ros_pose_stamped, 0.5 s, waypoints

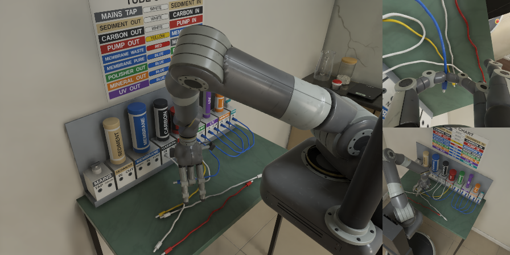R 467 152 975, -3 4 -100, -91 42 5, 0, tips 0 -12 160, 30 95 177, 0 8 160, -30 95 176. Base. Camera -139 623 1715, 65 -53 -55, -63 -78 0
pose: {position: {x: 0.4670, y: 0.1516, z: 0.9750}, orientation: {x: 0.540, y: -0.841, z: -0.026, w: 0.003}}
gripper: {position: 0.0000}
thumb: {thumb_x: 0.0000, thumb_y: -0.0120, thumb_z: 0.1595}
index: {index_x: 0.0303, index_y: 0.0946, index_z: 0.1766}
middle: {middle_x: 0.0000, middle_y: 0.0080, middle_z: 0.1600}
ring: {ring_x: -0.0303, ring_y: 0.0947, ring_z: 0.1762}
base: {forward: 0.0000, left: 0.0000, turn_left: 0.000}

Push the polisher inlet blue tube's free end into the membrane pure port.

pose: {position: {x: 0.5391, y: 0.1497, z: 0.9710}, orientation: {x: 0.246, y: -0.968, z: 0.040, w: -0.039}}
thumb: {thumb_x: 0.0000, thumb_y: 0.0056, thumb_z: 0.1469}
index: {index_x: 0.0303, index_y: 0.0945, index_z: 0.1767}
middle: {middle_x: 0.0000, middle_y: -0.0171, middle_z: 0.1426}
ring: {ring_x: -0.0303, ring_y: 0.0950, ring_z: 0.1767}
base: {forward: 0.0002, left: 0.0000, turn_left: 0.001}
